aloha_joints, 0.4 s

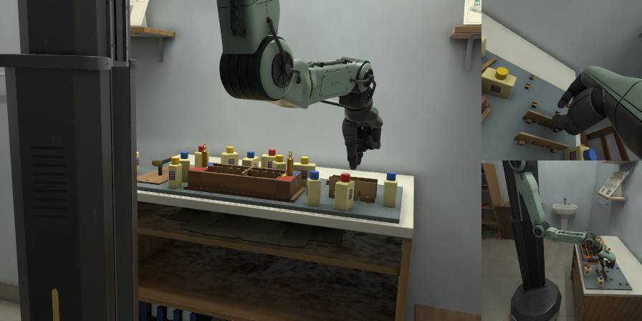R joints -51 8 87 8 -52 -10, 415 479 105, 5 11 -99, 51 85 11, 6, tips 19 38 148, 21 75 150, 7 52 90, -13 48 80. Torso joints 808. Base. Camera 113 -706 327, 1 98 -19, 100 0 3
[-0.887, 0.145, 1.516, 0.137, -0.911, -0.179, 0.05, 0.019, 0.038, 0.148, 0.021, 0.075, 0.150, 0.007, 0.052, 0.090, -0.013, 0.048, 0.080, 0.808, 0.000, 0.000, 0.000]

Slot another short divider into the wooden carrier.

[-0.895, 0.145, 1.478, 0.103, -0.867, -0.154, 0.06, 0.019, 0.038, 0.148, 0.021, 0.075, 0.150, 0.007, 0.052, 0.090, -0.013, 0.048, 0.079, 0.808, 0.000, 0.000, -0.001]
